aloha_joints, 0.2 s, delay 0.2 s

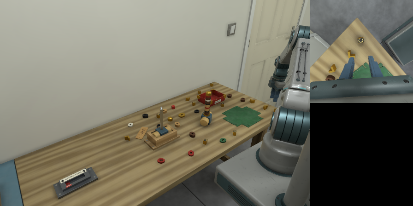R joints 59 50 7 81 -7 49 -106, 409 -495 102, 1 0 -100, -83 56 -1, 34. Torso joints 558. Base. Camera -239 702 769, 75 -43 -50, -52 -86 -4
[1.038, 0.872, 0.128, 1.413, -0.124, 0.860, -1.848, 0.31, 0.558, 0.000, 0.000, 0.000]

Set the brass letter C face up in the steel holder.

[1.105, 0.948, 0.142, 1.362, -0.150, 0.836, -1.967, 0.31, 0.558, 0.000, 0.000, 0.000]
